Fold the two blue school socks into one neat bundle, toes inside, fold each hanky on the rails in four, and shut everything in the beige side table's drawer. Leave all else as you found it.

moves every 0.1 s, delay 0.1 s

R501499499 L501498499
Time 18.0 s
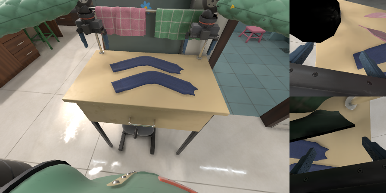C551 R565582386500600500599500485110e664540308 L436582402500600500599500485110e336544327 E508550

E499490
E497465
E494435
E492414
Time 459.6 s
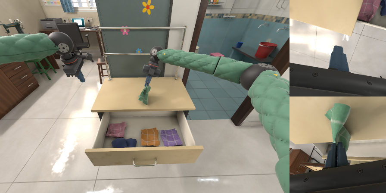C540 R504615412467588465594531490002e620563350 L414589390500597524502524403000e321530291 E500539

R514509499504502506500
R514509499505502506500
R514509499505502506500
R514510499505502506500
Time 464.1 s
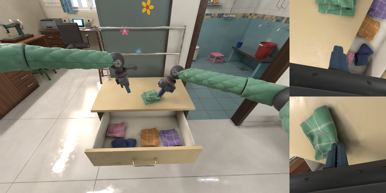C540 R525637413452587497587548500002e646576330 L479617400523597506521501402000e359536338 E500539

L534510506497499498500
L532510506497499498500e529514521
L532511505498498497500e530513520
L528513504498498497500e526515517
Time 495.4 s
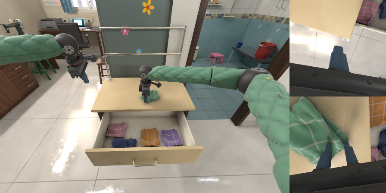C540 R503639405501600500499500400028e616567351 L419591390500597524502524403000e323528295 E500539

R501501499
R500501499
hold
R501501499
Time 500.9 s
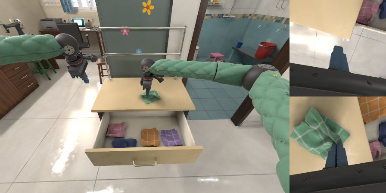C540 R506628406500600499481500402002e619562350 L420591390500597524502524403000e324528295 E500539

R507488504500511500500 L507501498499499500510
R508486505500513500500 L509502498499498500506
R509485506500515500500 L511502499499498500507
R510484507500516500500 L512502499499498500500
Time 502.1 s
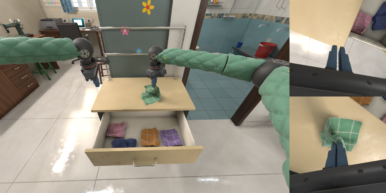C540 R517614414500600500424500435002e625555347 L435597389499598519511519402008e332526308 E500539

R511495505500517500500 L520505499498497499500
R511497504500517500500 L521505499498496499500
R511497505500517500500 L523505499498495499504
R512498505500516500500 L525506500499495499500e521498524
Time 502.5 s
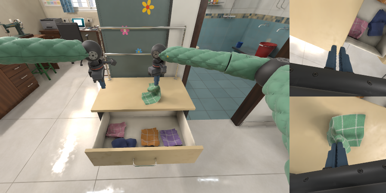C540 R521613417500600500411500455002e627554346 L443599389499599516517516403012e338525315 E500539

R512498504500516500500 L527507501498495499500e522498525
R512498504500517500500 L528507502498495500500e525500527
R512498504500517500500 L530508501498495500504e525502527
R512498504500517500500 L531508501498495499500e527503527
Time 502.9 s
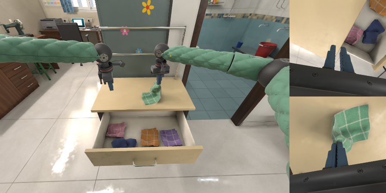C540 R526613419500600499402500478002e629554345 L455603390499599513524513404016e346524324 E500539

R512498504500517500500 L531508502498495499500e527502526
R512498503500516499500 L531508502498495499500
R512498503500517499500 L531508502499495499503
R511498502500517500500 L529508502499494499500
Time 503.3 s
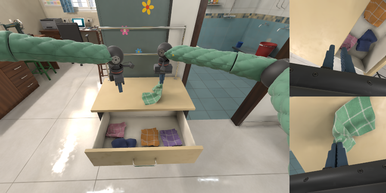C540 R531613421501600499400501502002e631554343 L467607391499600510532510406019e356524332 E500539

R511498502500517500500 L528508502498494499500
R510498501501516500500 L525508502498496499500
R509499501500516500500 L523508502498496499503e525507519
R509499500500517500500 L522508502498496500500e525505518
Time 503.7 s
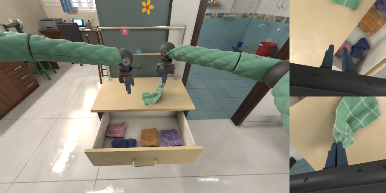C540 R535613422500600500403500526002e633555342 L478611392500600507539506408022e365526339 E500539

R509500500500517500500 L522509501499497500500e524507517
R509501500500517500500 L521509502499497500500e522510516
R508502500500517500500 L520508502499497500503e521510515
R508502500500517500500 L520508502499497500500e522510515
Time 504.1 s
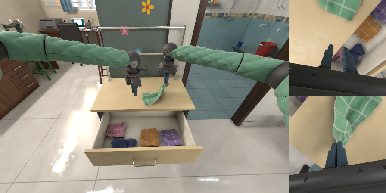C540 R538614422500600499413500549002e635555340 L487616393499600505543505410025e374527345 E500539

R507503500500517500500 L520509502498497499500e522510514
R507503500500516500500 L518509502498497499500
R507503500500516499500 L517509502499497500503
R506503500500516499500 L516508502499497500500
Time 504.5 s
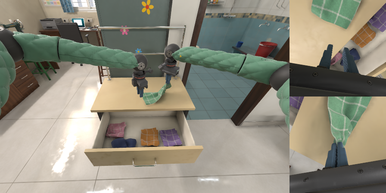C540 R542616422500600499427500568002e637556339 L494620395499600502547502412028e381529349 E500539

R506504499500516500500 L516508502499497499500
R505504499500515500500 L514507502499498499500
R504502499500513500500 L511506501499498500500
R503501499500509500500 L508504501499498500500
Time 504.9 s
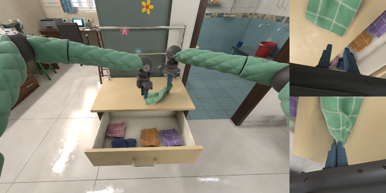C540 R544618422500600499443501582002e638557338 L501623396499600500550500413028e387532353 E500539

R502500499501506500500 L505503500499499500503
hold
hold
hold
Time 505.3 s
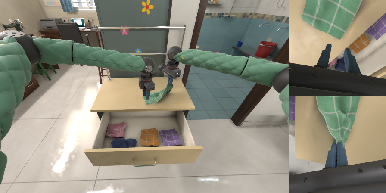C540 R545618422500600500447500585002e639557337 L502625396499600499551500414031e389533353 E500539

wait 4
R497498499 L498499499
hold
L498499499
hold
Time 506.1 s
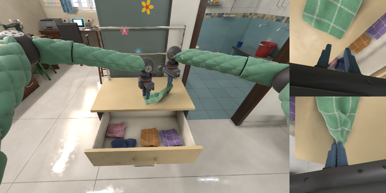C540 R544618422500600500447500585002e639557338 L502625396499600499551500414031e389533353 E500539

hold
L502502500501503500500
L505506502501506499500
L508510503501510499500e513511507
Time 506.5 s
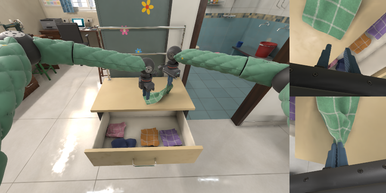C540 R544618423500600500447500585002e639557338 L503626397500600500547500412031e389534354 E500539

L508512503501512500500
L506514502501512500500
L503515501501510500500
L501515500501506500500
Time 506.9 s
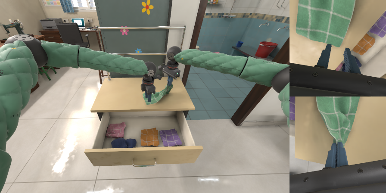C540 R544619422500600500447500585002e638557338 L506633398500600501532501405031e393538356 E500539

L500515499
L500514498
L499510499
L499505499
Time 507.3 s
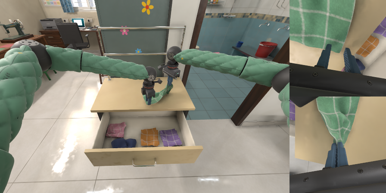C540 R544618422500600500447500585002e638557337 L506639398500600501530501405031e394542356 E500539

Le504506502
hold
hold
L499499499
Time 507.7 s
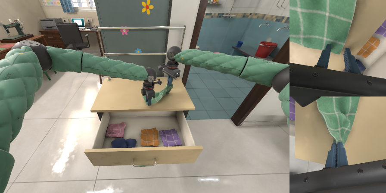C540 R544618422500600500447500585002e638557338 L506639398500600501530501405031e394542356 E500539

L499500499
L499501499
L499501499
L500501499
L500501499
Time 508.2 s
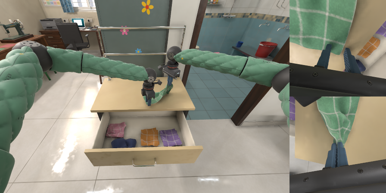C540 R544618422500600500447500585002e638557338 L506640398500600501530501405031e394542357 E500539

L499501500500500499494
hold
L498500501500500500490
hold
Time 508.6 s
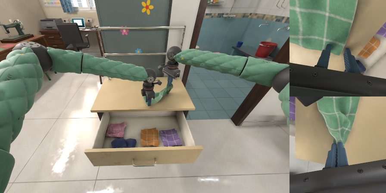C540 R544618423500600500447500585002e638557338 L506641398500600501530501405021e394543357 E500539

L499501501500500500494
L498501501
L498501501500500500497
L498501501
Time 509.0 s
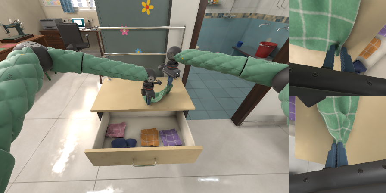C540 R544618423500600500447500585002e638557338 L506641399500600502530502405012e394543357 E500539

L499501501500500500497
L499501501
L499500501500500500497
L498501501
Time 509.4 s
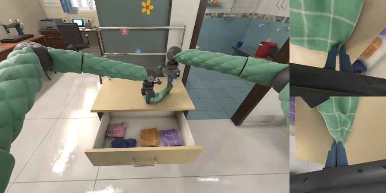C540 R544618423500600500447500585002e638557338 L506641400500600502530502405003e394543357 E500539

L498501501500500499495
hold
L498501500
hold
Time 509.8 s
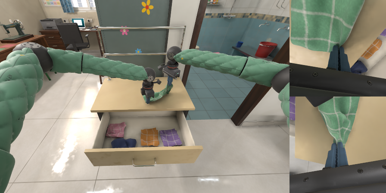C540 R544618423500600500447500585002e638557338 L505641401500600501530501405002e393543357 E500539

hold
L499500500
hold
L499500499
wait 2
R500497499500502500500 L499497499
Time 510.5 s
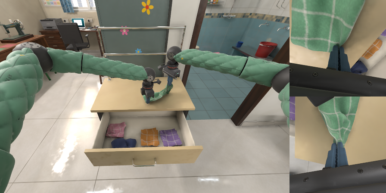C540 R544618423500600500447500585002e638557338 L505641401500600502530501405002e393543357 E500539

R500496499500503500500 L499493499499501500500
R501495499500504500500 L500487500499502500500
R502493499500505499500 L500481501500502501500
R503491499500506499500 L499477501500503501500
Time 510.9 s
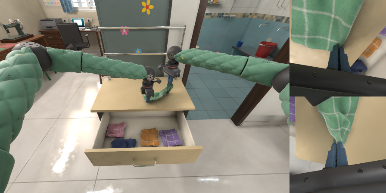C540 R545617422500600500451500587002e639557337 L505637401500600501528501404002e393541356 E500539

R502491499500507500500 L499477502499503500500
R501491499501507500500 L498477504500503500500e502494500
R500491500502507500500 L496477505501503500500e503491500
R499490501502506500500 L493477506502503500500
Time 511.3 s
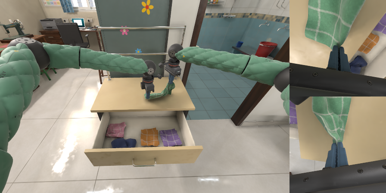C540 R546614423500600500460500592002e640555337 L505628403500600501524501403002e392536355 E500539

R499490501503506501500 L489478508503503500500
R498490502503506501500 L486479510503502500500
R499490503503506500500 L484480511503502500500
R499490504503506500500 L483481512503503500500
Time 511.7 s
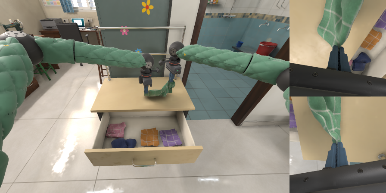C540 R546611424499600504468496595002e640554336 L501620407500600504521504402002e388533353 E500539

R499490504503506500500 L482482513503503501500
R499491504503506500500 L483483513503502501500e496495497
R498491505503506500500e494497504 L486484514504503500500
R498492505503505501500 L487485515504503500500
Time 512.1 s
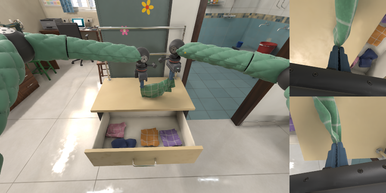C540 R546608426500600508476492597002e640552336 L494613412499600509517509402002e384529350 E500539

R497492506503505501500 L488487515503504501500
R496494507503506501500 L488487517503504501500
R494494508503506501500 L489488518503504501500
R493494509503505501500 L489488520503504501500
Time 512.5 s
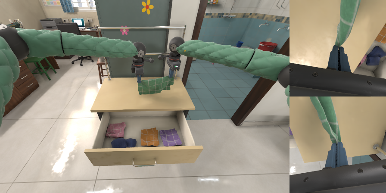C540 R545605429499599513484487598002e639551337 L490608420499599513512513402002e382527349 E500539

R493493509503505500500 L490489520503504500500e505502503
R493493510503506500500 L490490521503504500500
R492494510503506501500 L491491521503504501500
R492495510503505501500 L491493520502503501500
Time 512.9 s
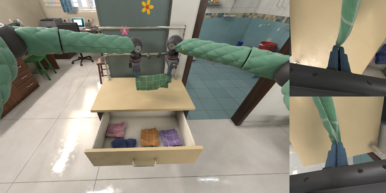C540 R542603434500599516492484598002e636550339 L486604429499599517506517402002e383527349 E500539

R493496509502504500500 L493494517502503501500
R495496507502503500500 L494495513502502500500
R496497504501502500500 L496496509
L498497504501501500500
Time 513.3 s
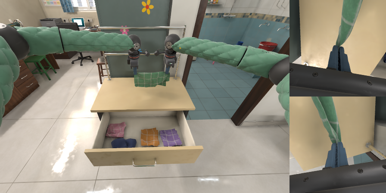C540 R540602437500598519497481598002e633550341 L484602436499598519502519402002e383527349 E500539

L499498500
R500498499
hold
hold
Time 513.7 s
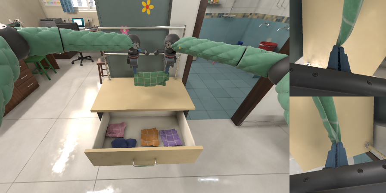C540 R540602438500598519498481598002e633550341 L483602437499598520501520402002e383527350 E500539

hold
hold
hold
hold
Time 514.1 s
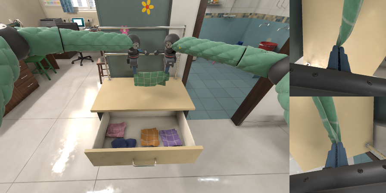C540 R540602438500598519498481598002e633550341 L483602437499598520501520402002e383527350 E500539

hold
hold
R499501501501501500500 L500501501e509504505
R499503504 L500504504
R499507507502500500500 L500507507501500500500
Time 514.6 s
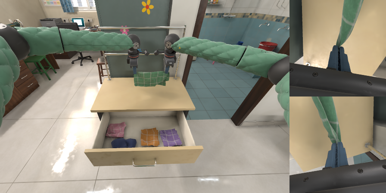C540 R539603438500598520498480598002e633550341 L483603437499598520501520402002e384527350 E500539

R499510508502500500500 L499510508502500500500
R499512507503500500500 L499511507503500500500
R498512505503500500500 L500511505503500500500
R499511503503500500500 L500511503503500500500
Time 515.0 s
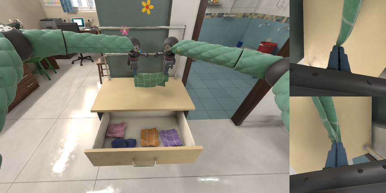C540 R539608442500597523498477597002e632553342 L483608441499598522501522403002e385530351 E500539

R499510501504501501500 L500511500504500500500
R500509495506501501500 L499510495505500500500
R500508490506500500500 L499508490506500500500
R500507486506500500500 L500507486507500500500e497503499
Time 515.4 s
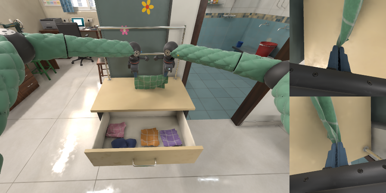C540 R539613441499596529499471596002e635556340 L483613440499596528502528404002e383532350 E500539

R499507484506500500500 L500507484506500500500
R499508484506500500500 L500507484506500500500
R500508485506500500500 L499508485505500500500
R500509486505500500500e505507496 L499509485505500500500
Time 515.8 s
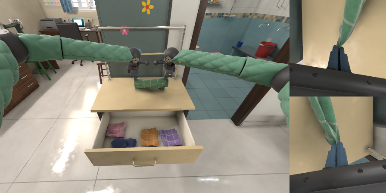C540 R539616436499593537499463593002e640558337 L484616434499593537502537407002e380531349 E500539

R500509486504500500500e504506497 L500510486504500500500
R500509486504500500500 L500509486504500500500
R500510486504500500500 L499511486504500500500
R499507487504500500500 L500507487504500500500e501505502
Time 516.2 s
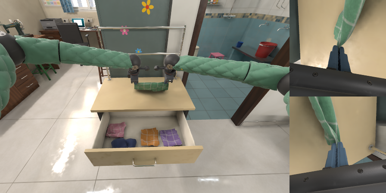C540 R539620430499590543499457590002e644559334 L484620429499591542502542409002e377532348 E500539

R499509487504500500500 L500509486504500500500
R500510487504500500500 L500509487504500500500
R500510486504500500500 L499511486504500500500
R500510486503500500500 L499509487503500500500
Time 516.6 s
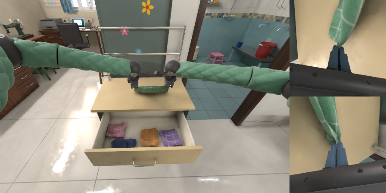C540 R539625425499588548499452588002e647563331 L484625424499588547502547412002e376534348 E500539

R500510486503500500500 L499510486503500500500
R500510487 L500510486
R500510487502500500500 L500510486502500500500
R499509486503500500500 L500509486503500500500
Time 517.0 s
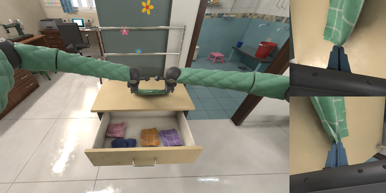C540 R540630420499586551499449586002e649566329 L484630419499586550502550414002e374537347 E500539

R499509485503500500500e501507498 L500510486e502507502
R499508486503500500500 L499509486503500501500
R500508486 L500508485
R500508485502500500500 L500507485502500500500
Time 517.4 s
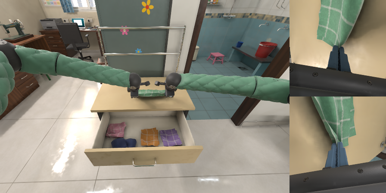C540 R539634414499584554498446584002e651568327 L484634413498584554501554416002e374539347 E500539

R500506485 L500506486
R500505486502501500500 L499505486502500500500
R499504487 L499504487
R499502491501500500500e498503501 L499502490
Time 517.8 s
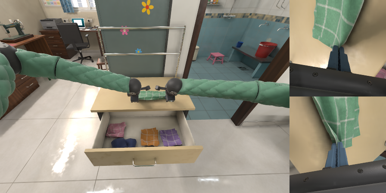C540 R540637409499583556499444583002e653571325 L484637407498583556501556417002e373541347 E500539

R499501493e499501501 L499501493
L499500496
hold
R500498499
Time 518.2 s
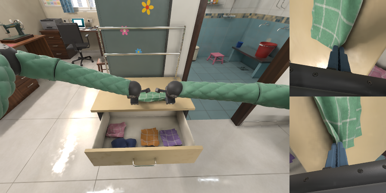C540 R539638407499582557499443582002e653570325 L484638405498583556501556417002e372541347 E500539

hold
L500499499501500500500
hold
R500498499500500500510 L499498498501500500510
R501496498500500500508 L499496498501501499508
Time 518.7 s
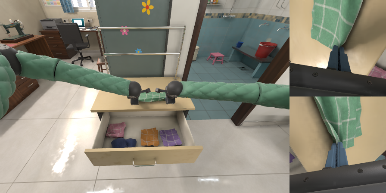C540 R540638407499583556499444583002e654570324 L484638405498583556501556417002e372541347 E500539

R501495497500500500514 L499496498501501499514
R500495497 L499496497
R499495496500500500506 L500496496500500500508
R499495494 L500496495
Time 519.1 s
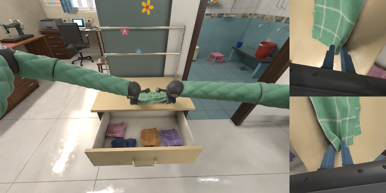C540 R540637406498583556499444583017e654570324 L484637404499582557501557418018e371541347 E500539

R500496492 L499496493
R500496489 L499496489
R499495487 L500494487499500500500e503498501
R499492486497500499500 L500492485497500500500e501495500
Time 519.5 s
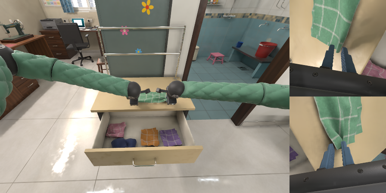C540 R540636402499583556499444583017e656570322 L484636401499582557501557418018e371540346 E500539

R499490488495499499500 L500491488496500500500e501495500
R500491493496498499500 L499493493496500500500
R501492497496496498497 L498494496496500500497
R501490498494493496497 L497493496495500499500
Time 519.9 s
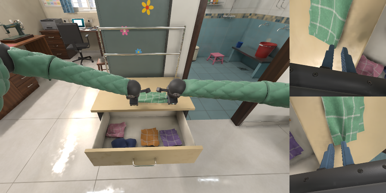C540 R540633399498586551496449586017e656567322 L484633398499586552501552414018e370537345 E500539

R502486498492491495500e495485506 L497490496494500499495
R502484498490489494500e496483506 L496489496493500500500
R502485499490488494497e496484506 L496489496492500500500
R502487499490487494500 L496490497492500500500
